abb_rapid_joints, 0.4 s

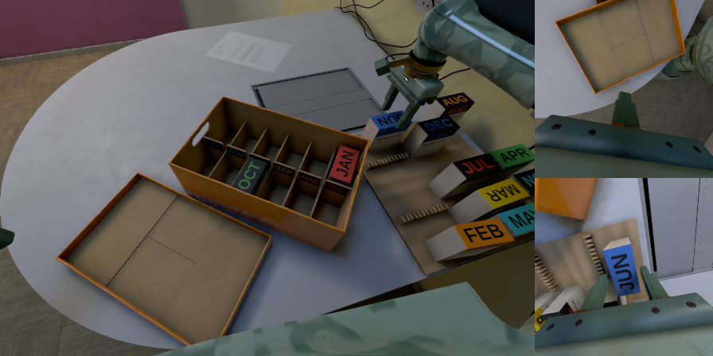R joints 73 56 -61 79 112 -114 -38, 548 -417 123, 0 0 -100, 100 8 0, 56. L joints 97 88 -82 131 140 -106 4, 338 325 224, -8 -24 -97, -95 -27 14, 0. Torso joints 273. Base. Head -11 57. Camera 161 -14 544, 53 -11 -84, -20 -98 0
T_ROB_R: MoveAbsJ [73.4,55.5,-61.2,78.9,111.7,-113.9,-37.7], vmax, fine, tool0;
T_ROB_R: g_MoveTo 56.2;
T_ROB_L: MoveAbsJ [97.4,87.7,-81.8,131.0,140.4,-106.1,3.9], vmax, fine, tool0;
T_ROB_L: g_MoveTo 0.0;
Set_torso [272.5];
Set_base [0.0,0.0,0.0];
Set_head [-11.4,57.3];

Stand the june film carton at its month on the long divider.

T_ROB_R: MoveAbsJ [71.1,54.8,-60.9,78.0,108.7,-110.7,-40.0], vmax, fine, tool0;
